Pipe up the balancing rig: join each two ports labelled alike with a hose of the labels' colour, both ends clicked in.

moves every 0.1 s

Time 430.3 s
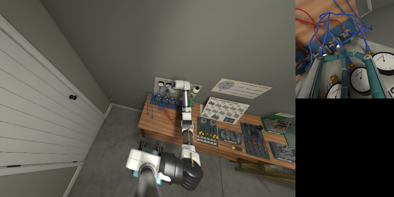C559 R557736413487593534478464591001t500495698i511503700m495500700e582705308

R500495504
hold
hold
hold
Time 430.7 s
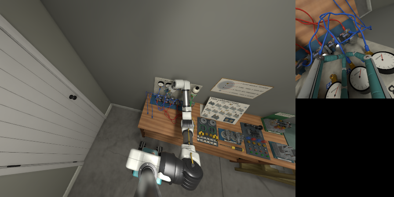C559 R557735414486593534477464591001t500495698i511503700m495500700e582704309

R501498504t500524489i463482480m533484481
R501498506t500525489i462481480m534483480
R502498510
R502497512
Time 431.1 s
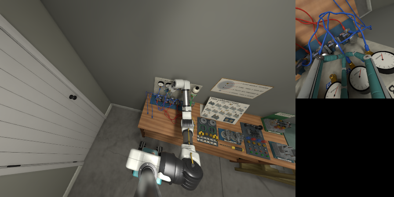C559 R557735414486593533477464591001t500494698i511502700m496499700e582704310

R502497515t500526488i462482479
R503496516
R503496516
R502496514
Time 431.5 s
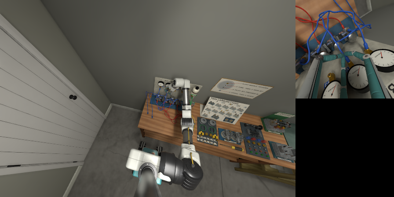C559 R558735418486594533477465591004t500491699i511498700m496496699e581701312

hold
hold
hold
hold
R500498505
